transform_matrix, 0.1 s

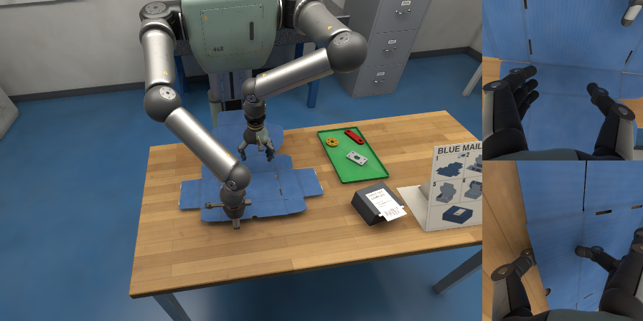R 502 -78 13, -34 2 -94, -94 3 34, 35, tips 0 -27 129, 23 103 129, 0 26 131, -23 101 131. L 314 40 101, 1 1 -100, -4 -100 -1, 80, tips 0 49 145, 23 -48 146, 0 -48 147, -23 -48 147. Base. Camera 1056 -104 869, -69 8 -72, 16 99 -4
right matrix: -0.036 -0.939 -0.341 0.502 -0.999 0.033 0.015 -0.078 -0.003 0.341 -0.940 0.013; gripper: 0.035; thumb: 0.000 -0.027 0.129; index: 0.023 0.103 0.129; middle: 0.000 0.026 0.131; ring: -0.023 0.101 0.131
left matrix: 0.999 -0.041 0.010 0.314 -0.041 -0.999 0.012 0.040 0.010 -0.012 -1.000 0.101; gripper: 0.080; thumb: 0.000 0.049 0.145; index: 0.023 -0.048 0.146; middle: 0.000 -0.048 0.147; ring: -0.023 -0.048 0.147
base: 0.000 0.000 0.000

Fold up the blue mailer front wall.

right matrix: -0.036 -0.940 -0.340 0.502 -0.999 0.033 0.015 -0.079 -0.003 0.341 -0.940 0.014; thumb: 0.000 -0.026 0.129; ring: -0.023 0.103 0.128
left matrix: 0.999 -0.041 0.010 0.345 -0.042 -0.999 0.021 0.045 0.009 -0.021 -1.000 0.082; thumb: 0.000 0.050 0.145; index: 0.023 -0.049 0.146
